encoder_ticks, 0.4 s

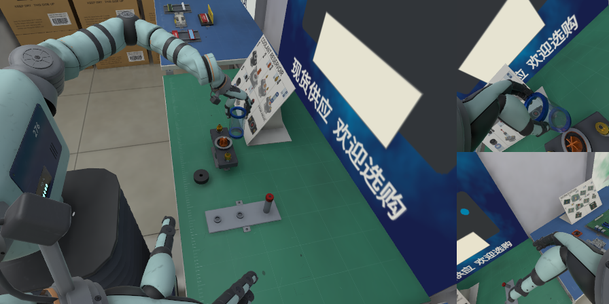R joints -3 93 54 129 -108 90 -89, 363 -303 528, 44 76 -48, 71 -63 -33, 81, tips 13 -10 103, 18 89 104, 3 90 105. L joints 70 69 -69 104 74 -76 90, 550 267 218, 1 1 -100, -99 -13 -1, 47, tips 13 -10 104, 20 -71 105, 5 -70 105. Torso joints 313. Base. Camera 352 -412 801, 17 65 -74, 98 -22 3
2009,3101,2665,3515,814,3077,1031,81,13,-10,103,18,89,104,3,90,105,2841,2832,1260,3237,2888,1181,3068,47,13,-10,104,20,-71,105,5,-70,105,313,0,0,2048

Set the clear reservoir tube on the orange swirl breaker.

2009,3103,2663,3514,814,3075,1032,81,13,-10,103,18,89,104,3,90,105,2822,2869,1241,3334,2880,1069,3291,32,13,-25,102,20,-62,105,5,-63,104,313,0,0,2048
